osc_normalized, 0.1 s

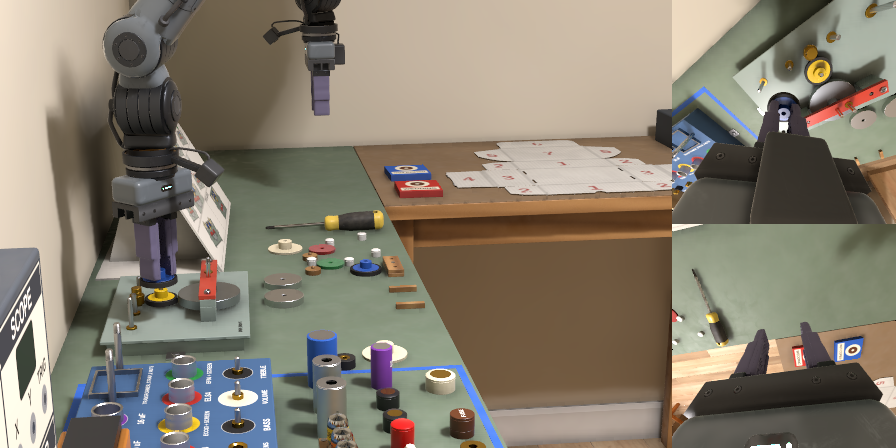R 143 -229 183, 0 0 -100, 1 -100 0, 46. L 396 446 97, 0 0 -100, -67 -74 0, 17. Base. Camera 268 1793 526, -7 -96 -27, -100 8 -2

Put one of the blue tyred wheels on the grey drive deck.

[0.000, 0.000, 0.000, 0.000, 0.000, 0.000, 0.03, 0.064, -0.055, -0.016, -0.003, 0.001, -0.053, 1.00, 0.000, 0.000, 0.000]
